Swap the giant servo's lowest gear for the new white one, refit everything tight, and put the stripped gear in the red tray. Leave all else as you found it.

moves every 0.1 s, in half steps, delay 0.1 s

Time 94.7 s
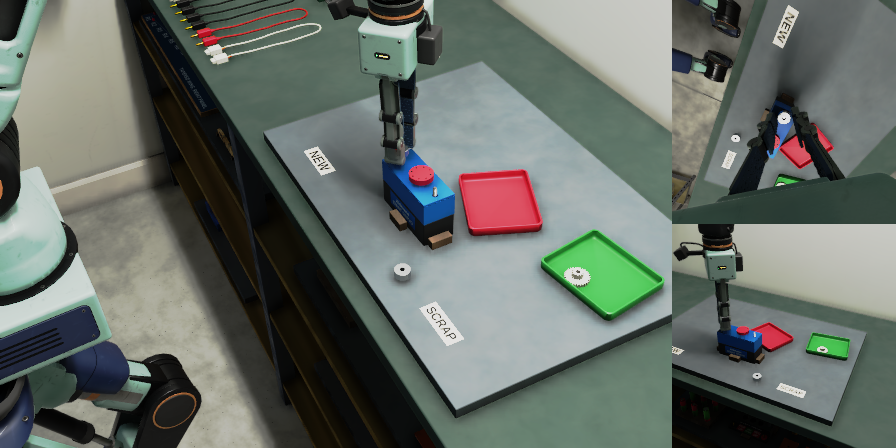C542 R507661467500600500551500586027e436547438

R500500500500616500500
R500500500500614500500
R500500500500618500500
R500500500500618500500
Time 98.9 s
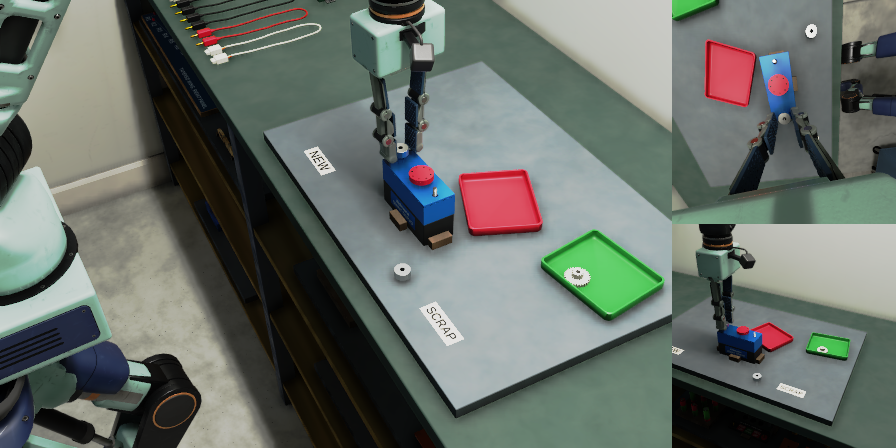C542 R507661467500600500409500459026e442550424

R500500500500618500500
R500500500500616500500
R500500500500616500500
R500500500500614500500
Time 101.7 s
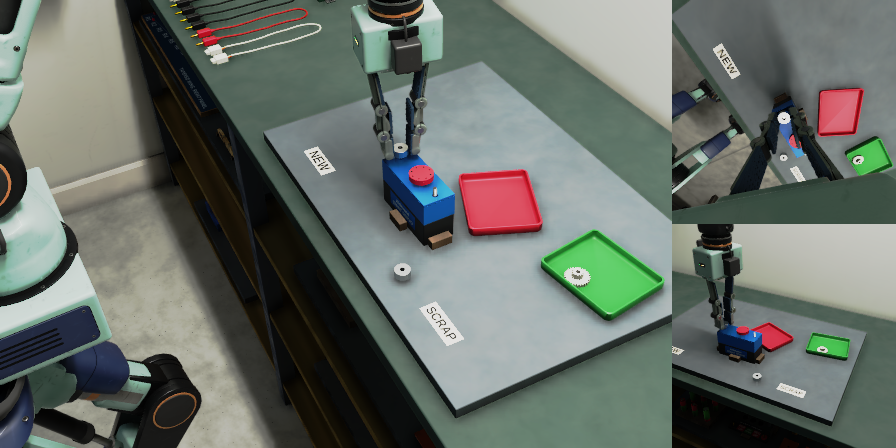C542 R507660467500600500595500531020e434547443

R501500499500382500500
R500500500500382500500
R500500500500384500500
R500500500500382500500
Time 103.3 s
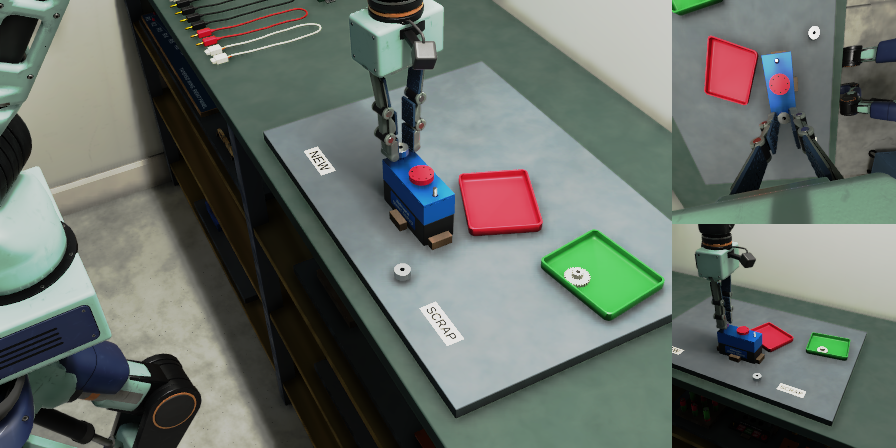C542 R507660467500600500422500438020e443550423

R500496500500496500500
hold
hold
hold
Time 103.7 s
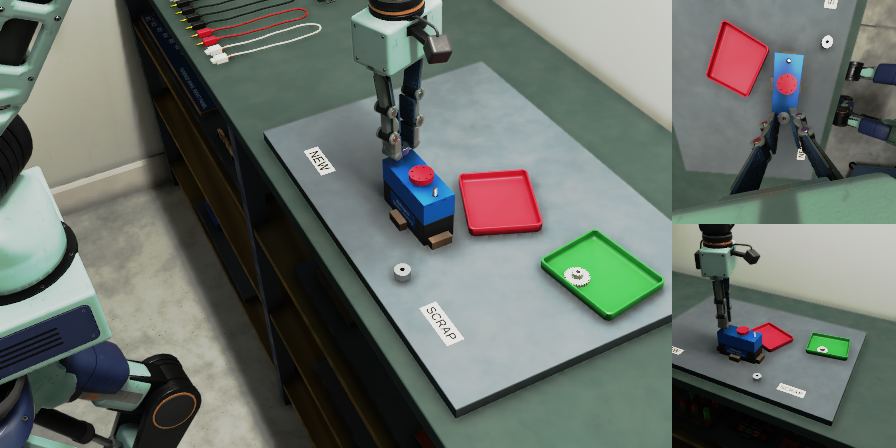C542 R507660467500600500429500429020e443550422

R494488500500510500500
R487478501500524500500
R465482504500546500500
R443496506500568500500
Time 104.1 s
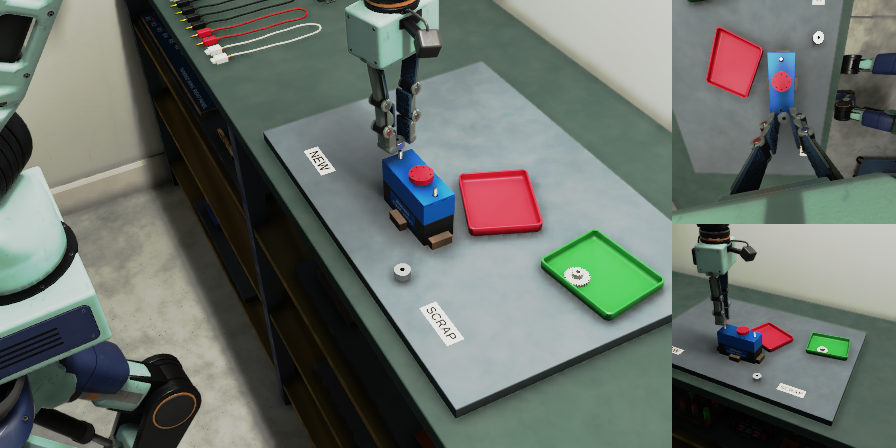C542 R504657468500600500420500439020e441549422

R434504504500580500500
R435510506501584501500
R446524506501588501500
R462540504500588503500
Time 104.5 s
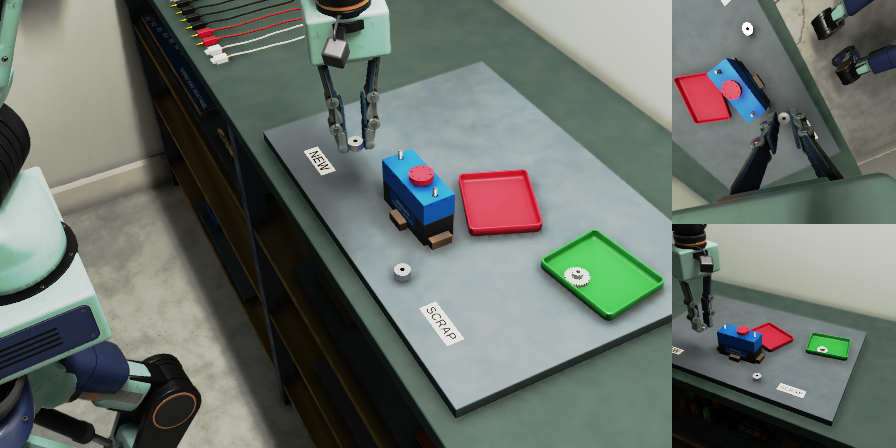C542 R491658469501600501400501495020e429542426

R477558503500590503500
R490568501500590500500
R497570500500582500500
R500558500500566500500
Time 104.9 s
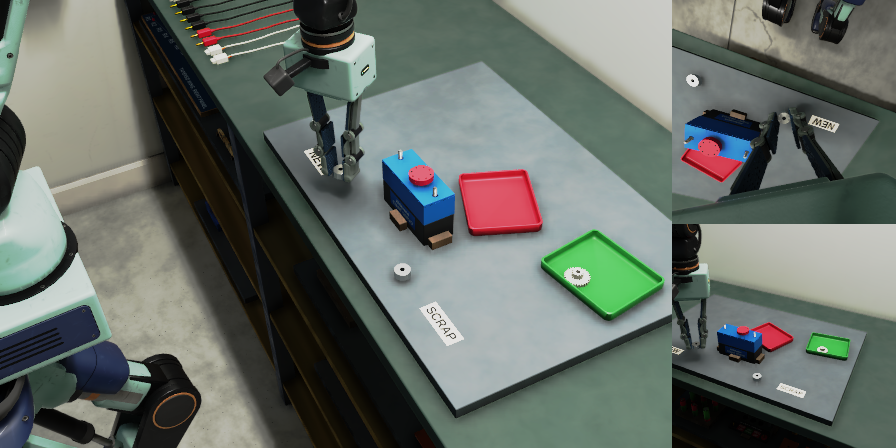C542 R486671469500600500419500559020e431543431

R500540500500540500500e523514508
R500524500500516500511
R500510500
hold
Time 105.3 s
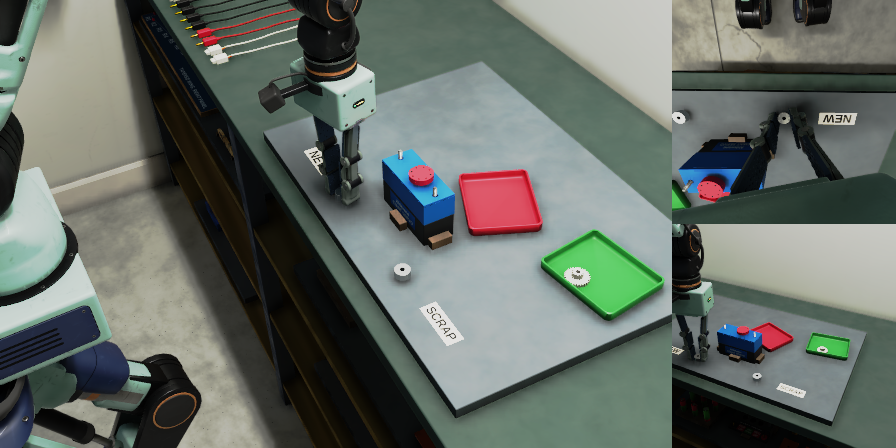C542 R486679469500600500436500577023e436547434

R500500500
hold
hold
R500480500500512500500
R500456500500528500526
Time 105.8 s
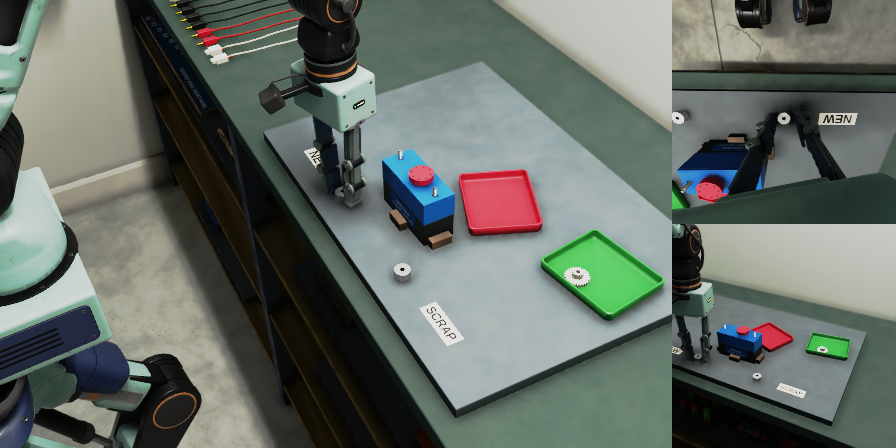C542 R486679469500600500437500577031e436547434

R500436500501552499500
R501430499500574500500
R507430496500586500500
R517440491501586501500
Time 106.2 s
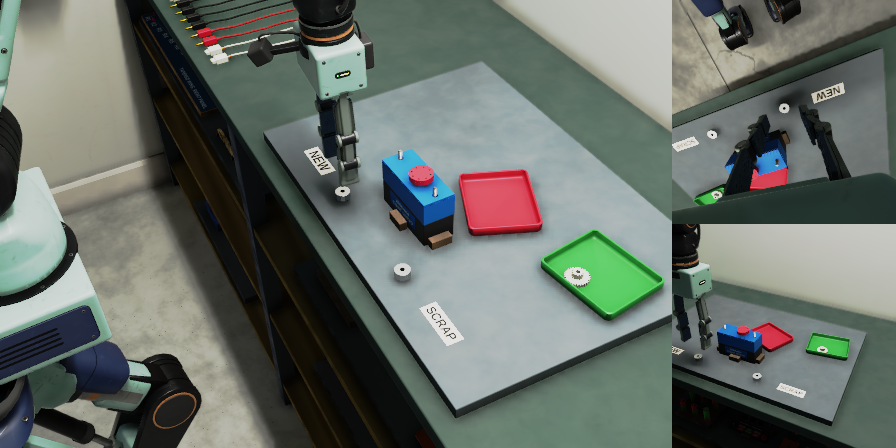C542 R487665469501600500477500597058e427542434

R532458484501586501500
R547474479499586501500
R559486474499588501500
R568496469500586500500
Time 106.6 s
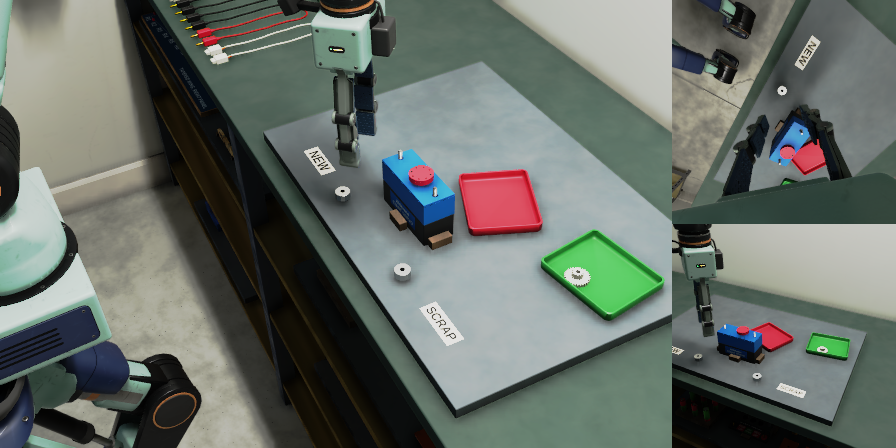C542 R495656465500600500541500591057e425541434

R571500466501584499500
R565502469500578500500
R547506479500560500500
R524512490500538500500
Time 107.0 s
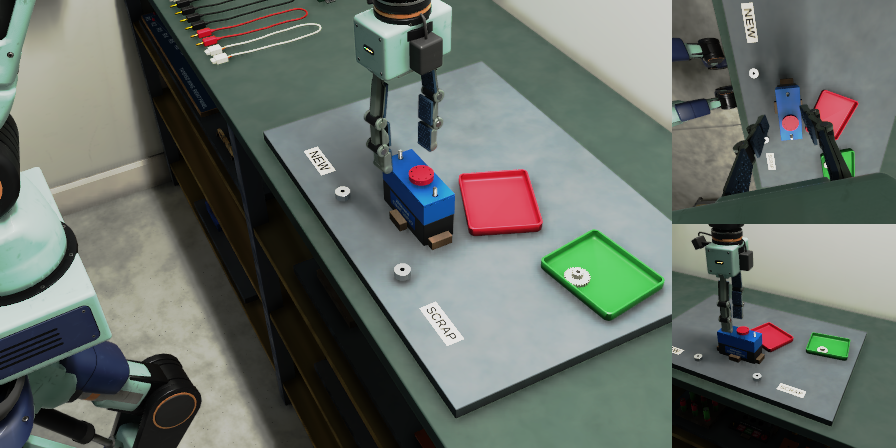C542 R509656458499600500585500552057e434546436

R510508496500518497500
R503502500500506497500
hold
hold
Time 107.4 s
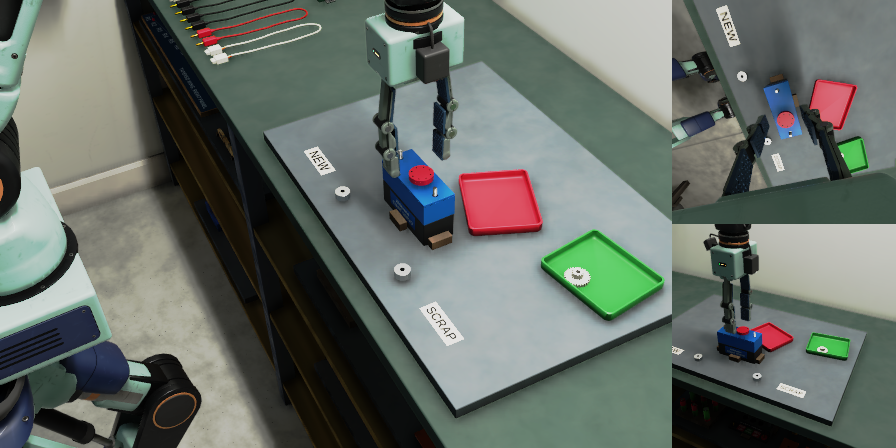C542 R511658458500600500591500540057e436547437

R501518499500496500500
R503536500500494500500
R503542500
R500536500
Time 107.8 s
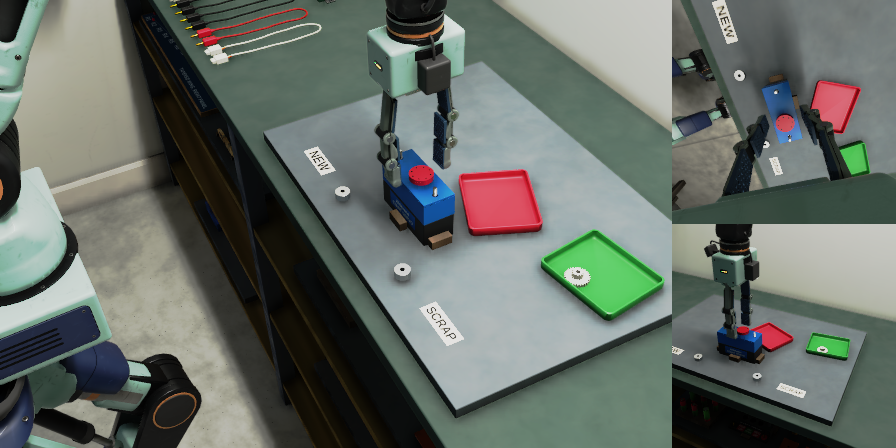C542 R511663458500600500590500543057e437548438

R499522499
hold
hold
R500500500500500500480
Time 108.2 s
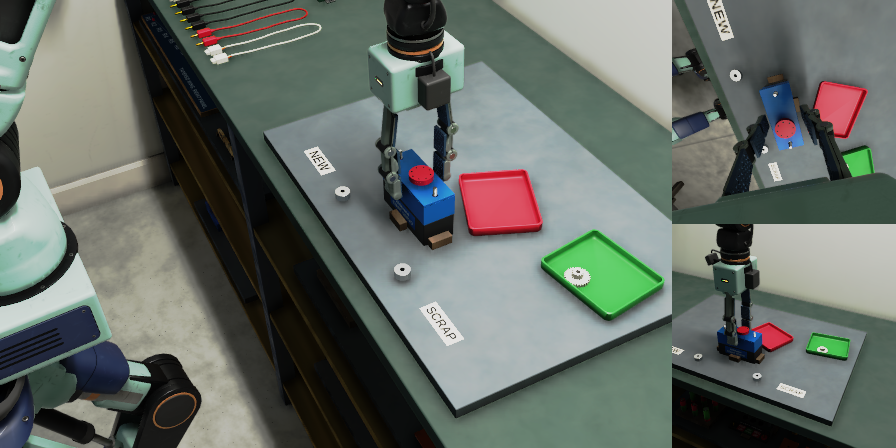C542 R511666457500600500590500543057e440549438

hold
hold
hold
hold
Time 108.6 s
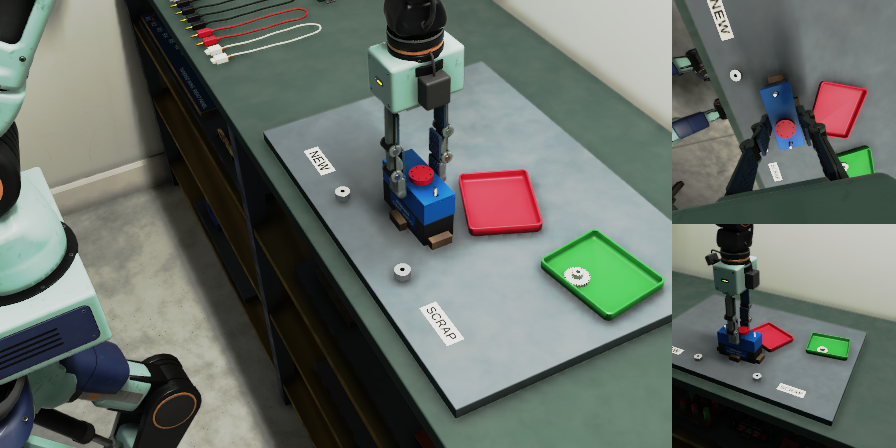C542 R511667457500600500590500543044e440549438

hold
R500498500500500500491
hold
hold
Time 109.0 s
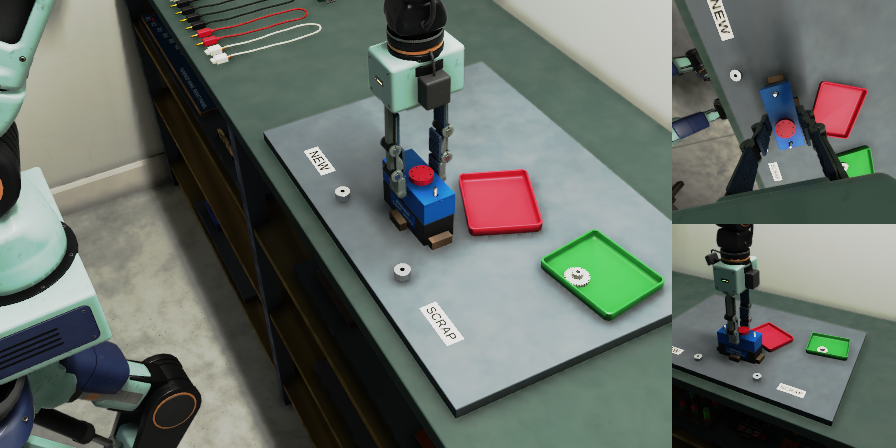C542 R511666457500600500590500543043e440549438

hold
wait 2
R499480501
R499460501
R501446501
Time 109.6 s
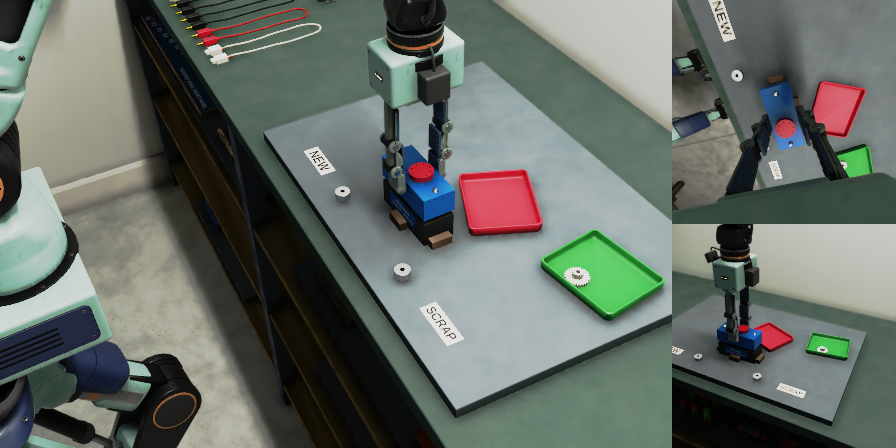C542 R511664458500600500590500543043e439549438

R501444507
R509458531e499498501
R513476558
R520492582
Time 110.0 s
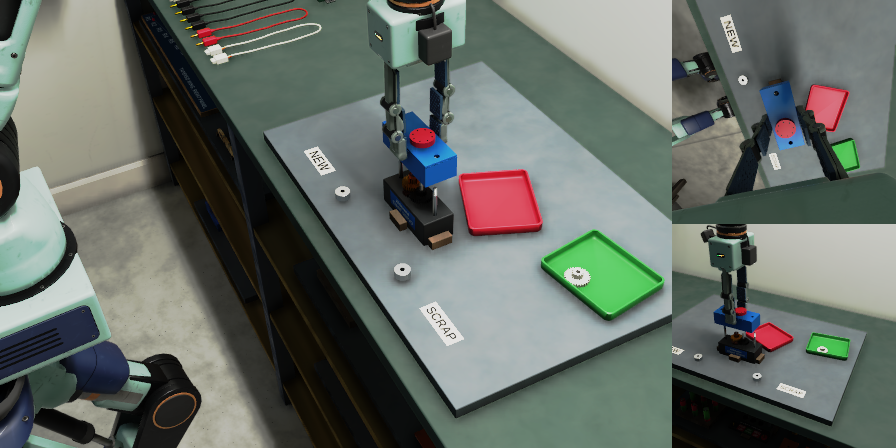C542 R512654462500600500590500543043e436547437

R523500599
R523510599
R520522590500500500500
R516552564
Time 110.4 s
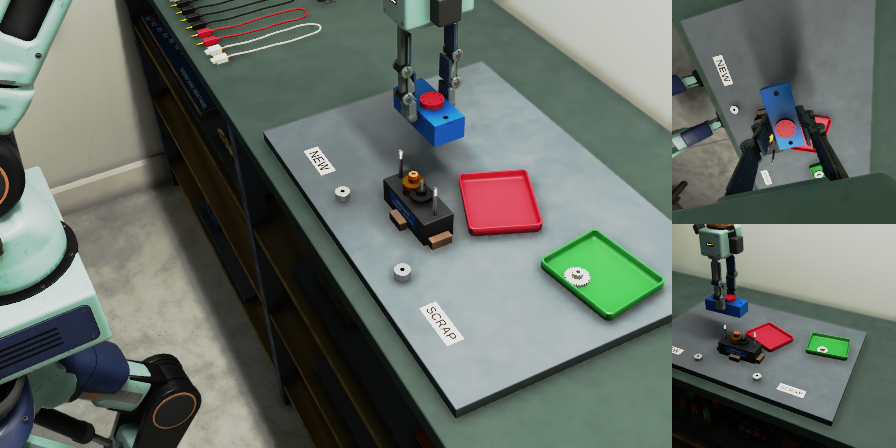C542 R517654483500600500590500543043e442553446

R510580535
R506584514
R500570503
R499548499
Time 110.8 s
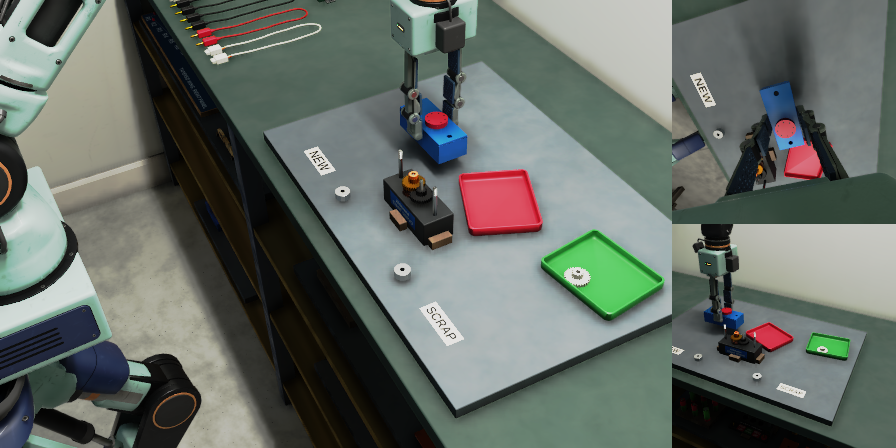C542 R519670490500600500590501543043e449561453

R499528499501500499514
R501510499
R500502500500500500500
hold
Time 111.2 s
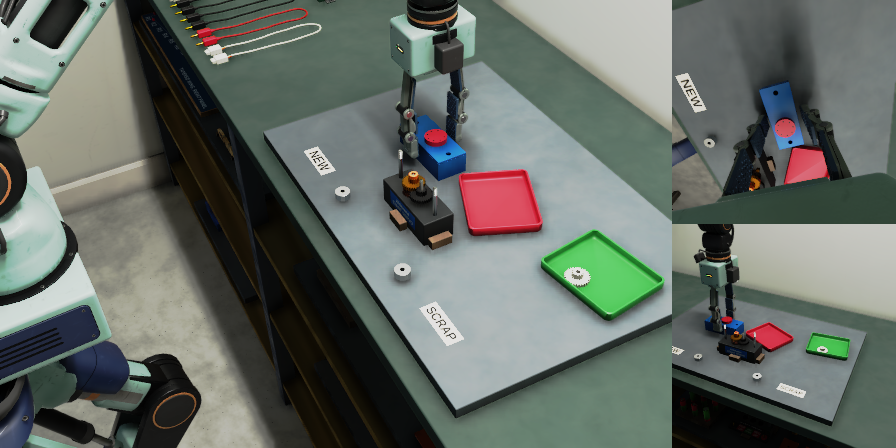C542 R519676490500600500590500543057e451563454

hold
hold
R500480500
R500460500500500500463
R500438497
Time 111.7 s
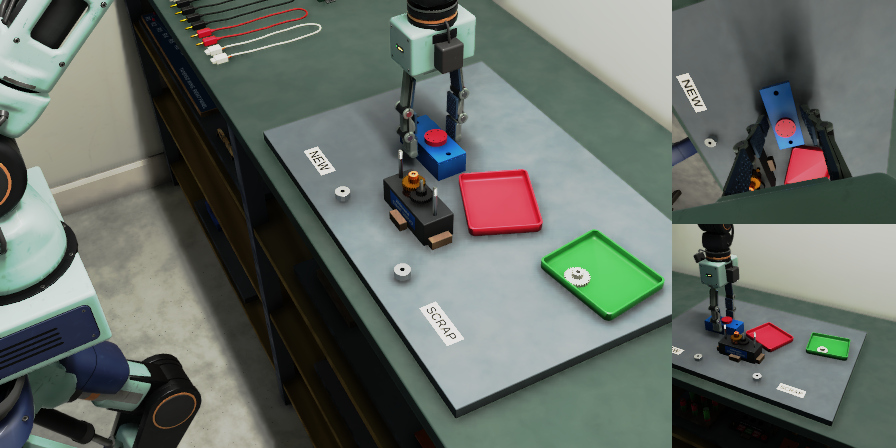C542 R519674490500600500590500543057e451563454

R497430489
R490434467
R481448442
R477472421
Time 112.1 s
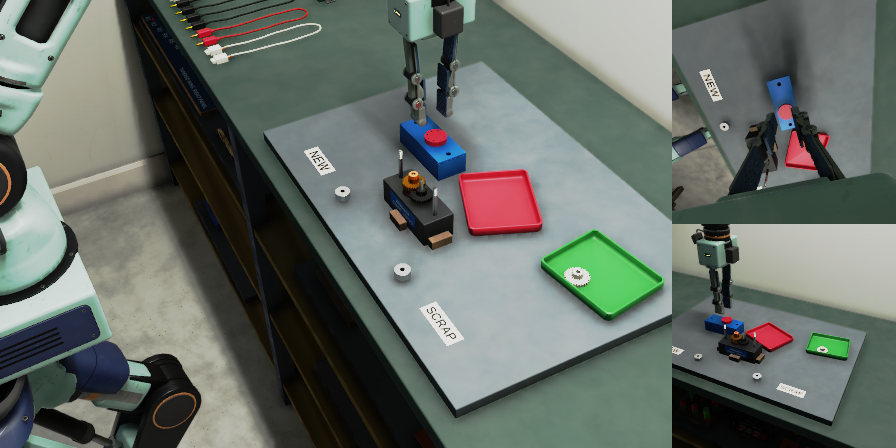C542 R518660486500600500590500543021e445557450

R474490410
R473500408
R476502417
R484506445
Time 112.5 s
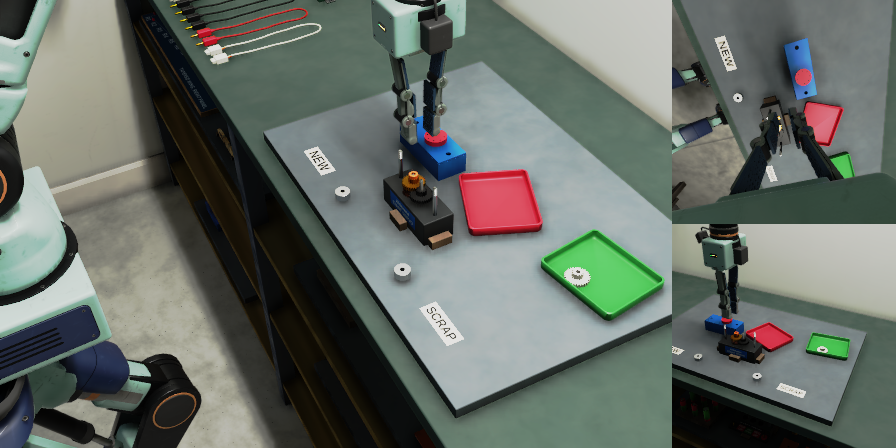C542 R513657468500600501590499543020e438549441

R493510470
R497508489
hold
hold
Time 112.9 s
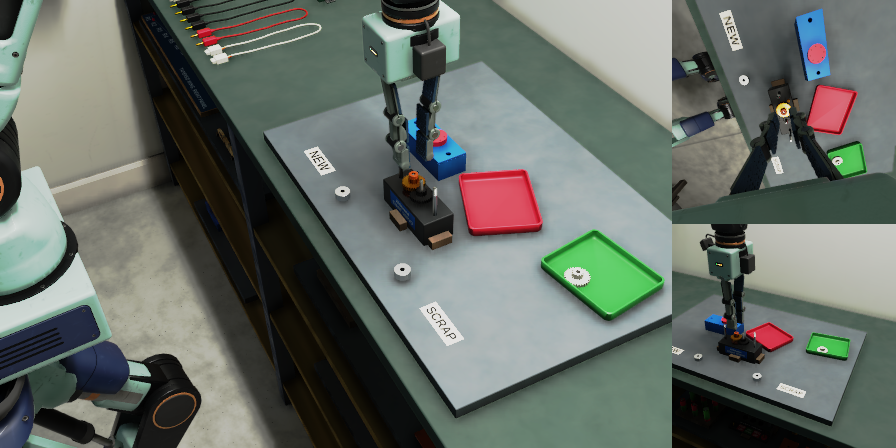C542 R510658460500600501590500543020e436547438

hold
hold
R500516500
R500532500e514508497
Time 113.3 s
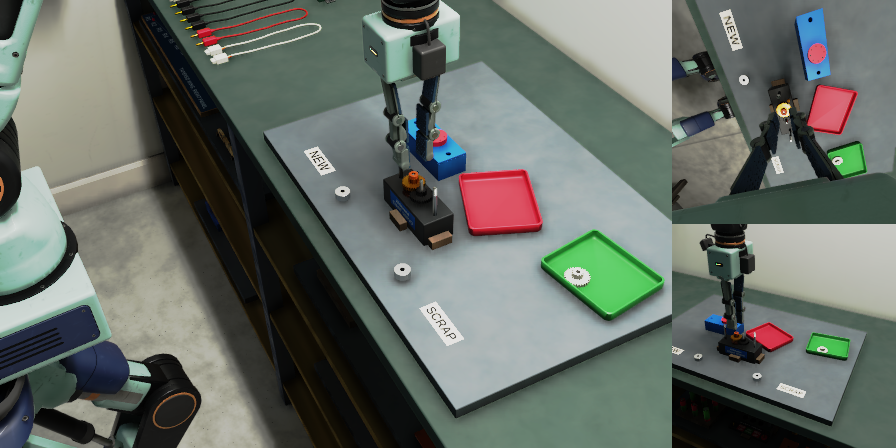C542 R510659460500600500590500543020e436547438

R500532500
R500524497
R500512500
R500504500
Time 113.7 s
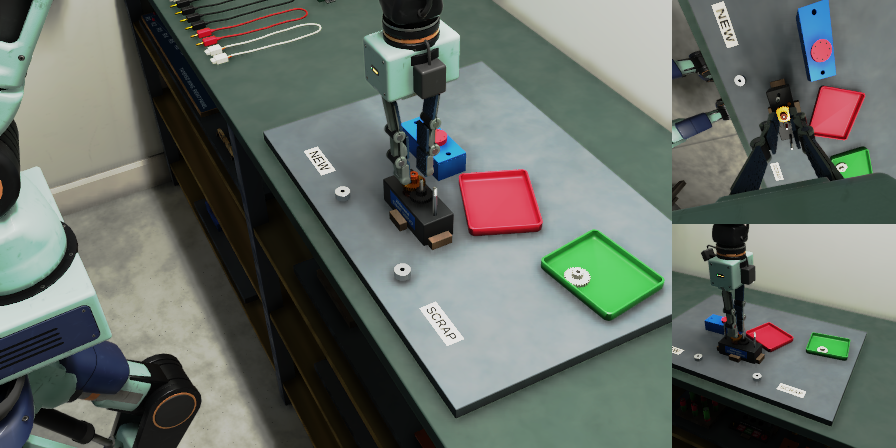C542 R510665460500600500590500543020e439549438

hold
R500500500500500500488
hold
hold
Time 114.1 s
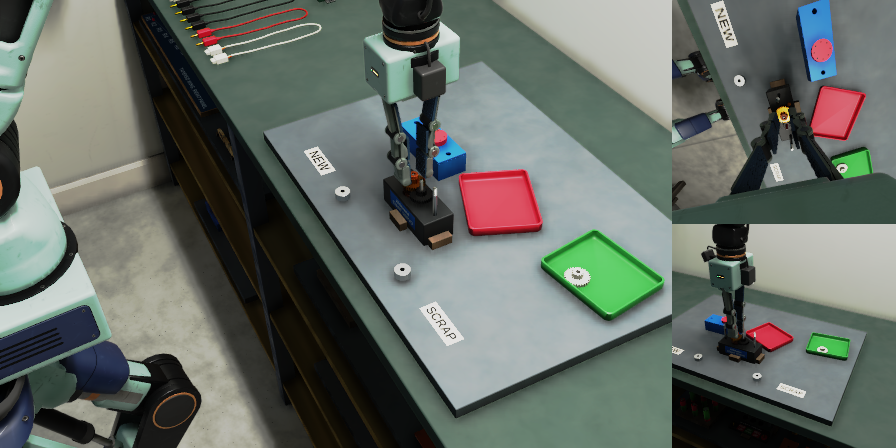C542 R510665460500600500590500543015e439549438

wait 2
R500500500500500500497
R500500500500500500497
R500500500500500500497
R500500500500500500497
R500500500500500500497
R500500500500500500497
R499496501500498500497
R497480500500498500497
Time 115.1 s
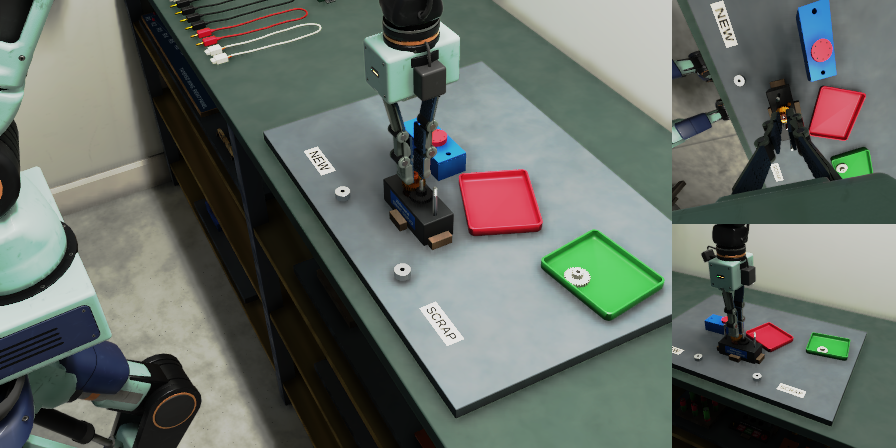C542 R510665460500600500590500543011e439549438

R489462500500500500497
R465464502500500500497
R439478502500500500504
R424502500
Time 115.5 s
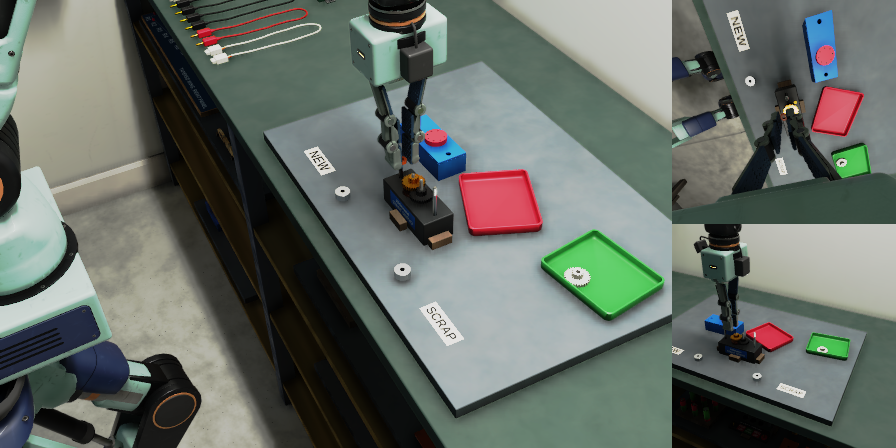C542 R505658460500600500590500543011e434546437

R422526502
R445558502499500501500
R472580500
R492582500
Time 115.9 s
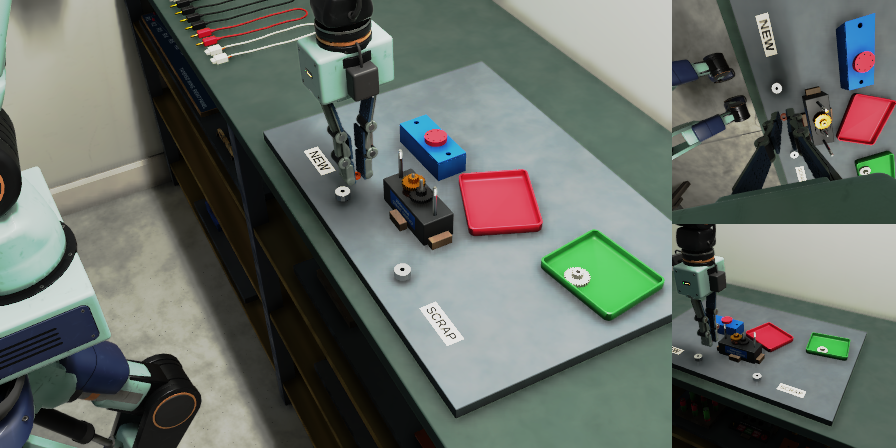C542 R491667460500600500590500543011e425542436

R497566500
R500544500
R500524500500500500510
R500510500
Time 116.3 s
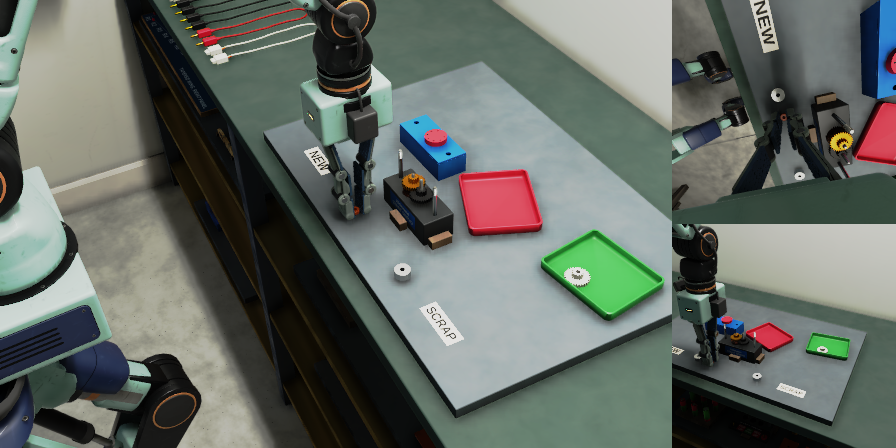C542 R490679460500600499590500543011e433546439

hold
hold
hold
hold
R500478500
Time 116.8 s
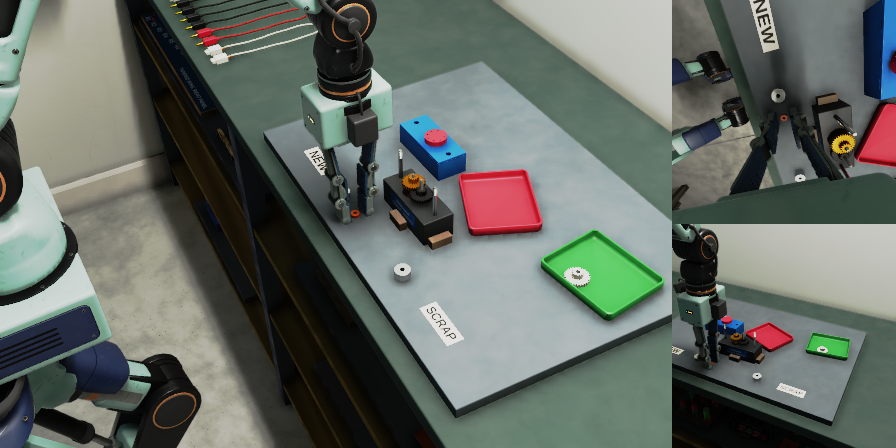C542 R490680460500600499590501543021e434546440

R500452500
R501426499
R508412500
R533418499
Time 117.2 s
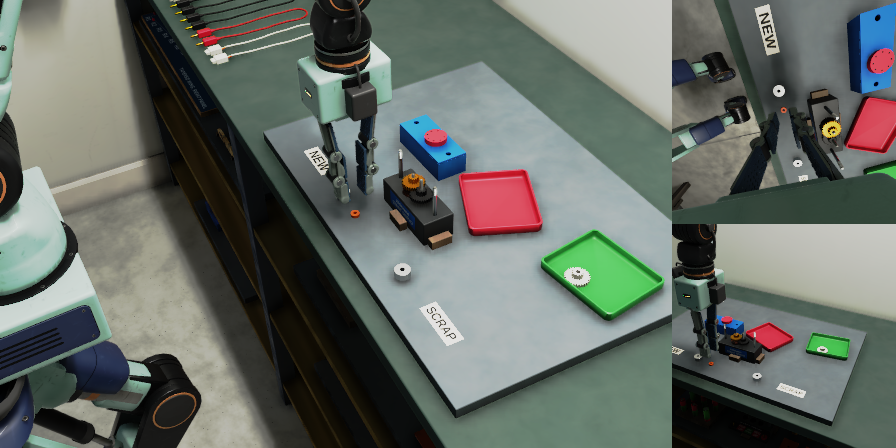C542 R491668460500600500590500543021e428543438

R558442498500500500500
R578472498
R579494500
R558510498
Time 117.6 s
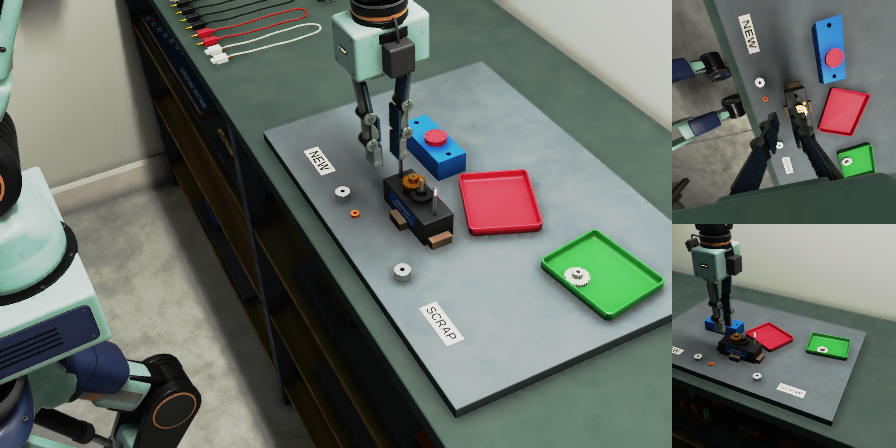C542 R504657460500600500590500543021e429543437

R533518499
R511512500
hold
R500500500
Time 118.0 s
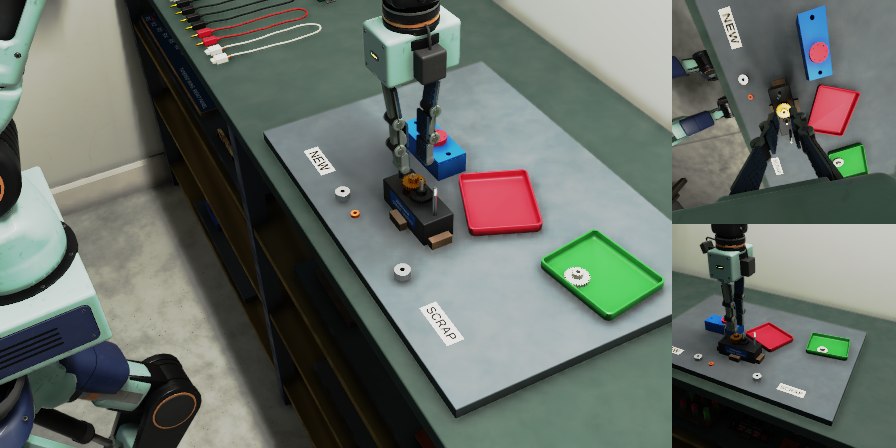C542 R510660460500600500590500543021e437547438

hold
R500504500
R500516500
R499530501
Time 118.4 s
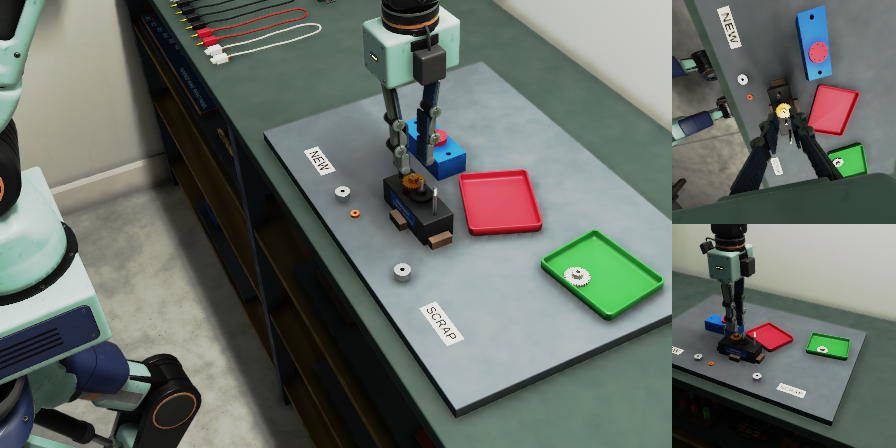C542 R510660460500600500590500543021e436547438

R499532501
R500524500e511506494
R500512500
hold
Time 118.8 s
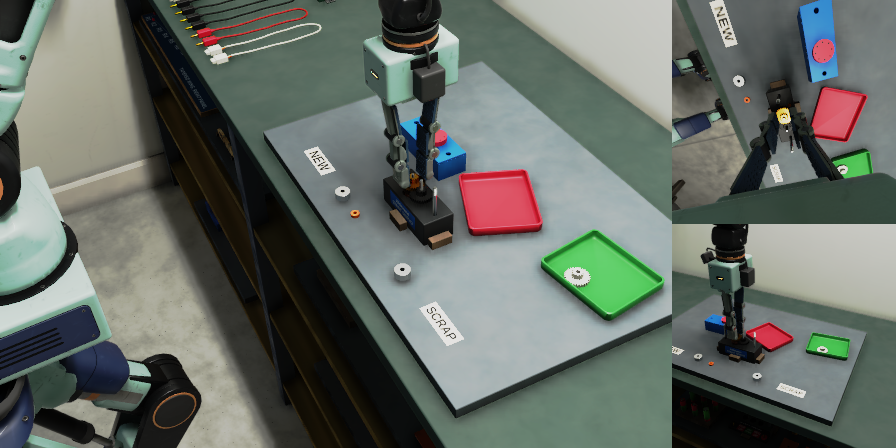C542 R510666460500600500590500543021e439549439

hold
R500500500500502500487
hold
hold
hold
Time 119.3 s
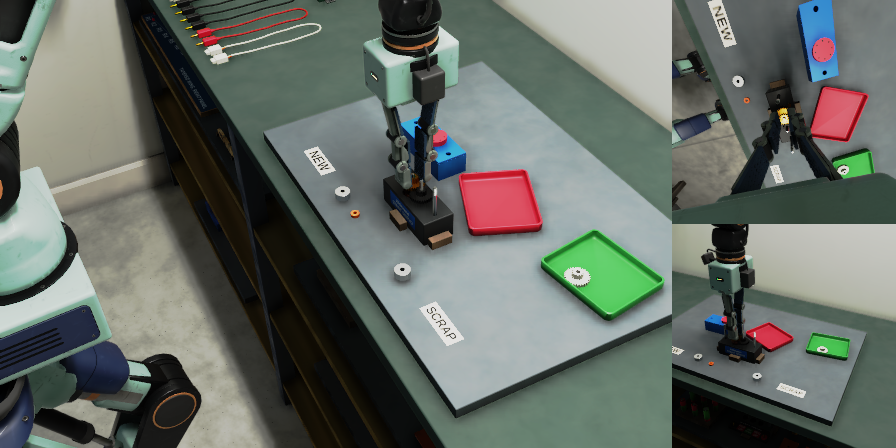C542 R510667460500600500591500542011e439549438

hold
R500500500500500500497
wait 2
R500478500
R499460499
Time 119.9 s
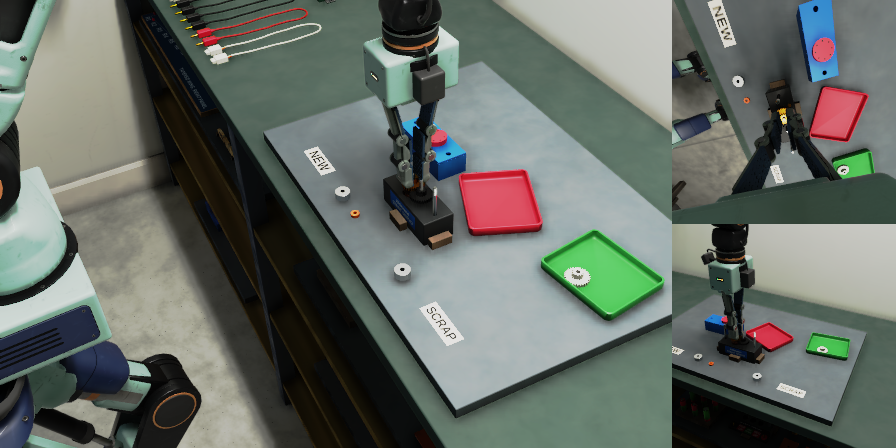C542 R510666460500600500591500542010e439549438

R484452490
R465458479
R443482466
R431514459
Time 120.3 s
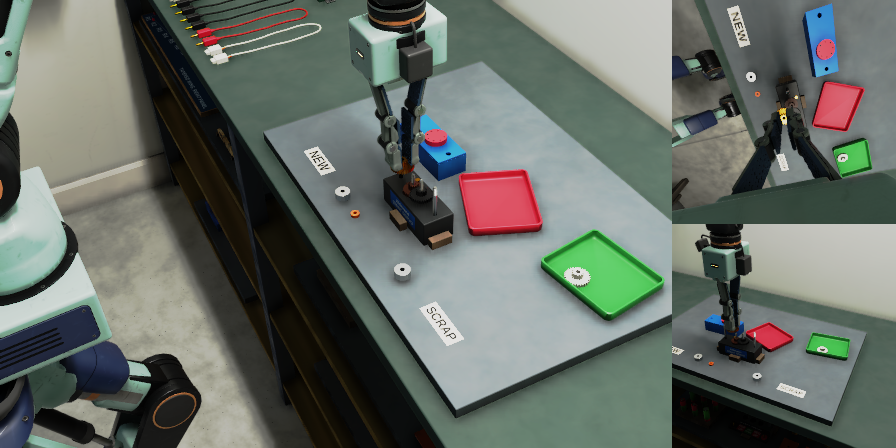C542 R505657457501600500591500542010e433545436

R446554466
R470578482501500501500
R487584493
R497574497
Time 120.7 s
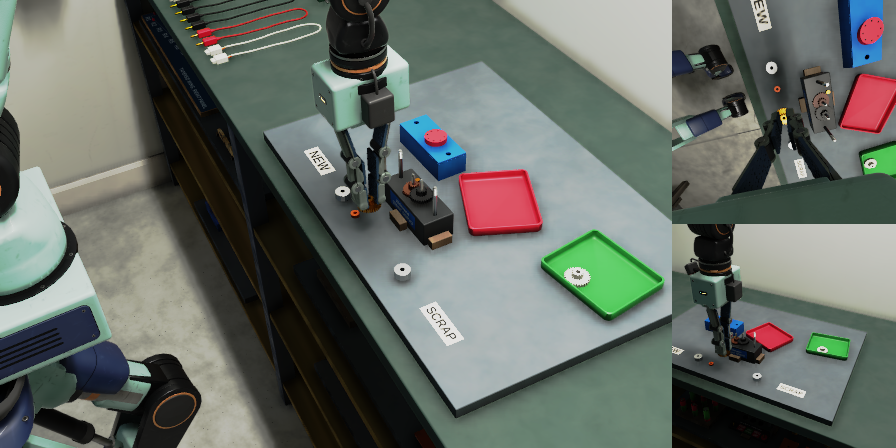C542 R495669451500600500591500542010e428543434

R500550500
R501526501500500500510
R500510500
hold
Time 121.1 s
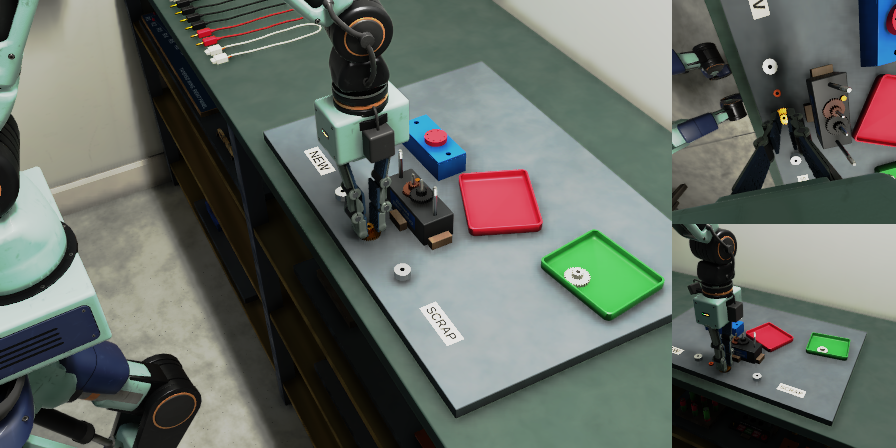C542 R495679451500600500591500542017e435546436

hold
hold
hold
R500480500
R500454500
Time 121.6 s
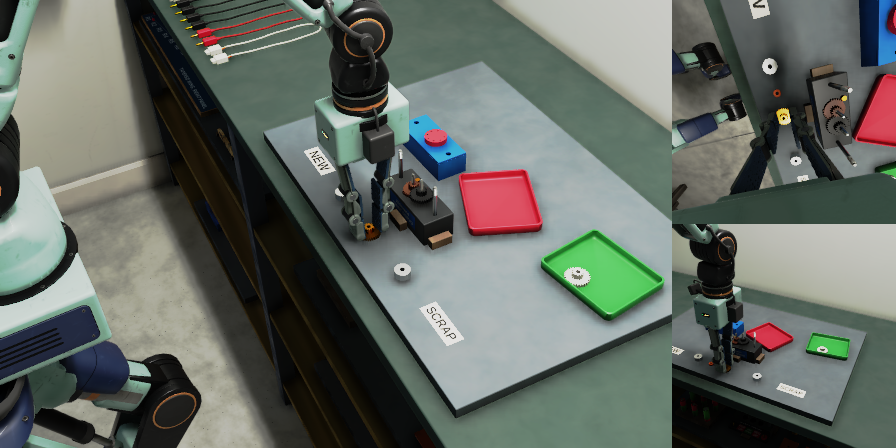C542 R495679451500600500591500542021e435546436

R503426500
R508414503
R531424508
R554446514
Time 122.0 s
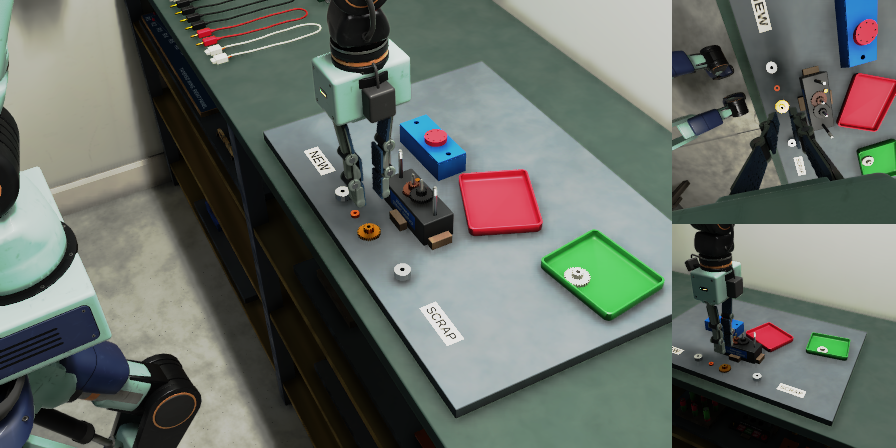C542 R496663451500600501591499542021e427542434

R572476518
R572498518
R550518513
R524526507
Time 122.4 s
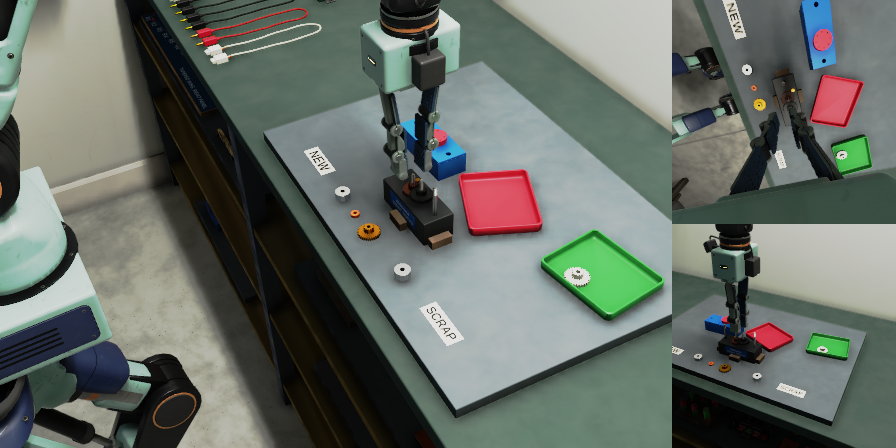C542 R511658455499600500591501542021e435546436

R508518503
hold
hold
hold
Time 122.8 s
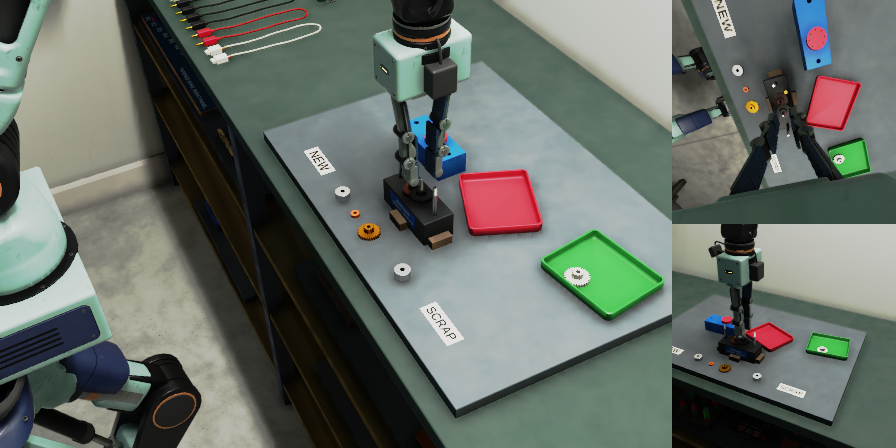C542 R512661455500600500591500542021e439548437

R500516500
R500532500499498499500
R500534500
R499524499
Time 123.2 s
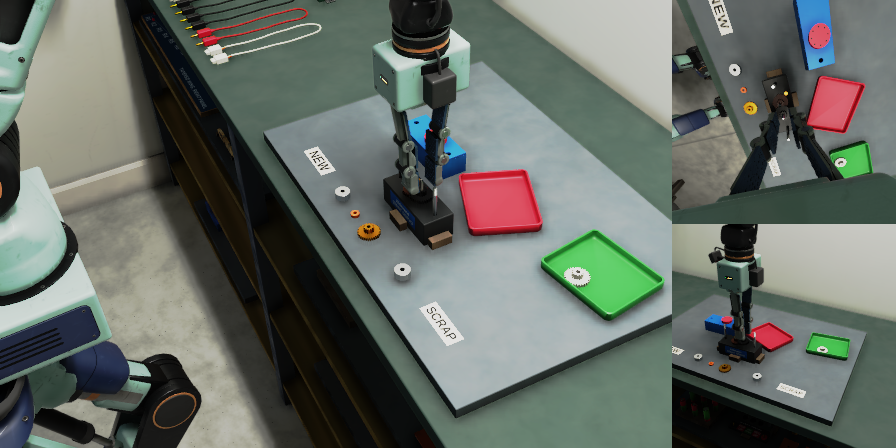C542 R512666455500600500590500543021e440549437

R499512499
hold
hold
R501500501500500500488
hold
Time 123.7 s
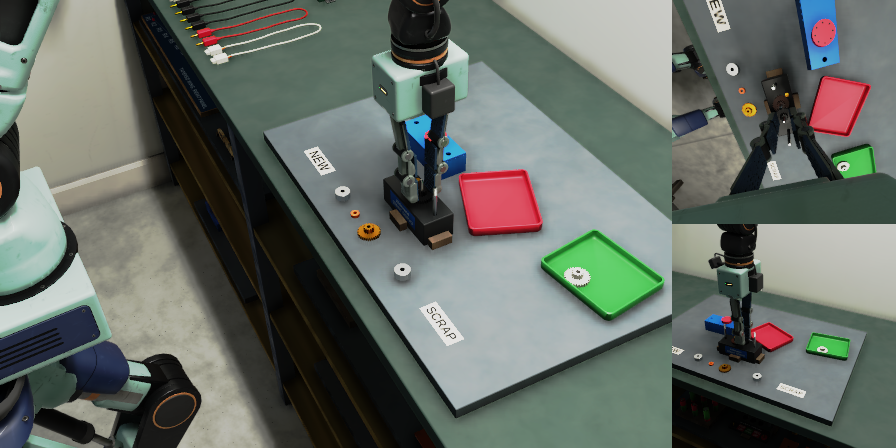C542 R512668455500600500590500543020e441550438

R500500500
hold
R500500500500500500497
R500500500500500500497
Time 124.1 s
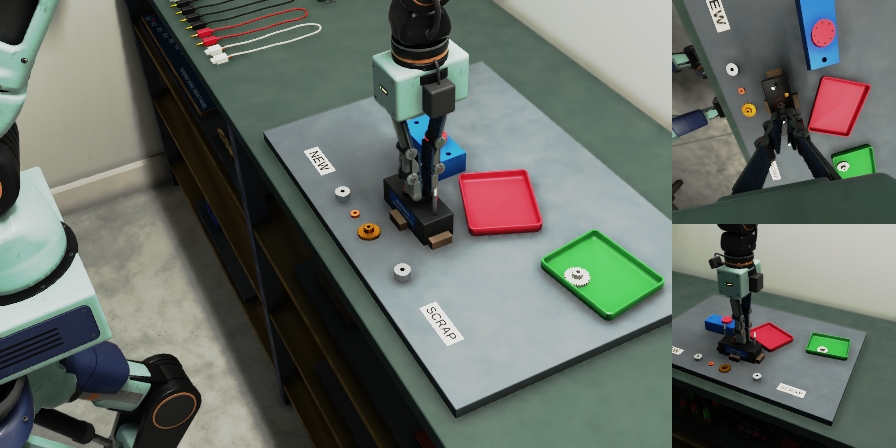C542 R512668455500600500590500543011e441550438

R500500500500500500497
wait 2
R500480500
R500460500
R499446499
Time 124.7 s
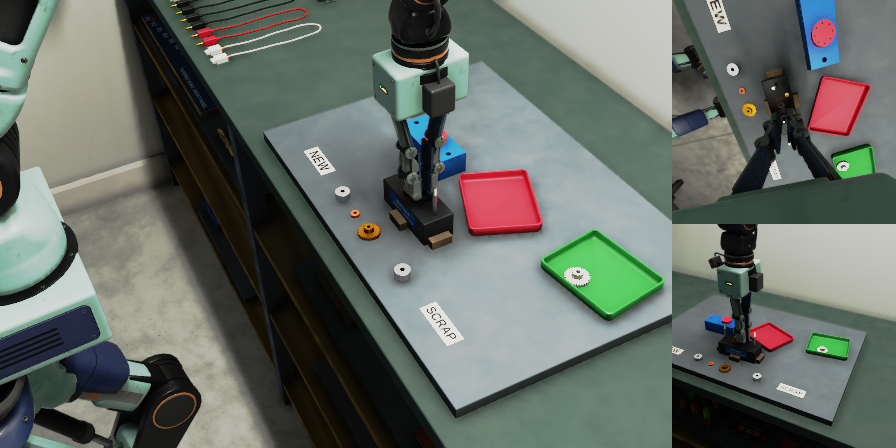C542 R512667455500600500590500543010e440550438

R494448494
R480460477
R465478456
R450502442
